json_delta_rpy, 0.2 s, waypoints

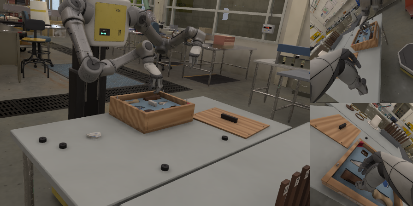R 466 79 126, -11 0 -99, 99 0 -11, 30, tips 15 28 135, 26 74 135, 7 74 136, -11 43 71. L 376 484 212, 0 0 -100, -58 82 0, 23, tips 15 -24 123, 17 -78 124, 7 -47 80, -11 -43 71. Base. Camera 1586 -978 529, -69 66 -30, 67 74 10

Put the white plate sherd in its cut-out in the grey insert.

{"right": {"position": {"x": -1.0, "y": 0.6, "z": 23.5}, "rotation": {"roll": -0.1, "pitch": -4.3, "yaw": 0.0}, "thumb": {"thumb_x": 0.1, "thumb_y": -0.1, "thumb_z": -0.5}, "index": {"index_x": 0.2, "index_y": -0.3, "index_z": 0.6}, "middle": {"middle_x": 0.0, "middle_y": -0.1, "middle_z": 0.3}, "ring": {"ring_x": 0.0, "ring_y": 0.4, "ring_z": 0.3}}, "left": {"position": {"x": 0.1, "y": 0.0, "z": 0.0}, "thumb": {"thumb_x": -0.1, "thumb_y": -0.2, "thumb_z": -0.4}, "index": {"index_x": -0.3, "index_y": 0.2, "index_z": 0.0}, "middle": {"middle_x": 0.0, "middle_y": 0.0, "middle_z": -0.2}, "ring": {"ring_x": 0.0, "ring_y": -0.4, "ring_z": -0.4}}}
